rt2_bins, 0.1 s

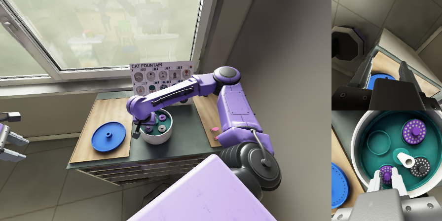R 431 -132 104, 17 -12 -98, -59 -81 0, 24. L 540 340 197, 0 0 -100, 100 -3 0, 58. Base. Head -32 50. Camera 115 -41 612, 54 -34 -77, -54 -84 0

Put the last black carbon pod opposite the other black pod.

0 128 127 146 128 128 128 191 128 128 128 128 128 128 97 128 128 128 128 128
